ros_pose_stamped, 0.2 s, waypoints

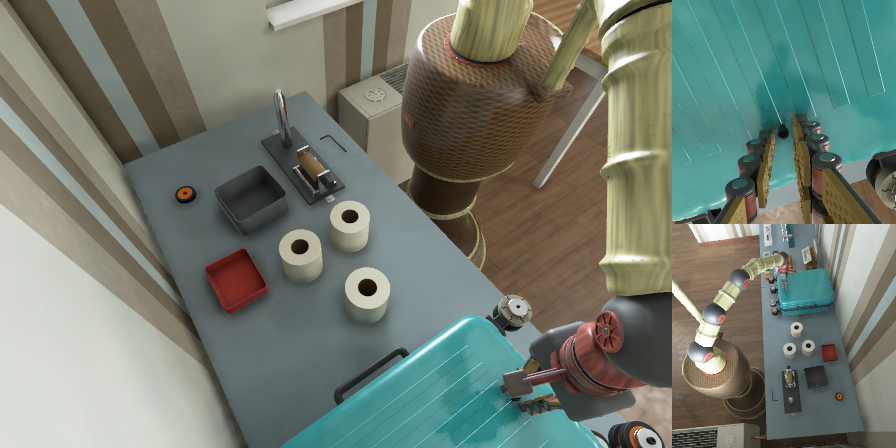R 367 725 230, 0 -1 -100, -7 -100 1, 16. Base. Camera 652 736 828, -17 -54 -83, -95 32 -2
pose: {position: {x: 0.3674, y: 0.7248, z: 0.2302}, orientation: {x: 0.999, y: -0.037, z: 0.000, w: 0.003}}
gripper: {position: 0.0162}
base: {forward: 0.0000, left: 0.0000, turn_left: 0.000}

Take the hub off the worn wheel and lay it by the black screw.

pose: {position: {x: 0.3678, y: 0.7244, z: 0.2400}, orientation: {x: 0.999, y: -0.037, z: 0.000, w: 0.003}}
base: {forward: 0.0001, left: -0.0001, turn_left: 0.000}
